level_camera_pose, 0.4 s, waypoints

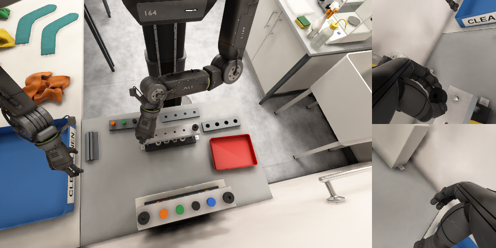R -345 636 91, 0 100 0, 37 0 -93, 62, tips 13 2 105, 20 77 106, 6 77 106, -8 34 55, -18 33 50. L -110 623 197, 0 100 0, 33 -1 94, 19, tips 13 -23 104, 20 -54 105, 5 -55 105, -9 -35 48, -18 -35 43. Base. Camera 829, 7 93 36, 100 -8 0
R414659273500600500537500407062t500500500i500500500m500500500r500500500l500500500 L472656299500600500533499594019t500500500i500500500m500500500r500500500l500500500 B500500500

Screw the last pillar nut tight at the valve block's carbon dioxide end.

R414659273500600500537500407063t500499500 L470660300500600500532500595005t501488497i499506498m500505498
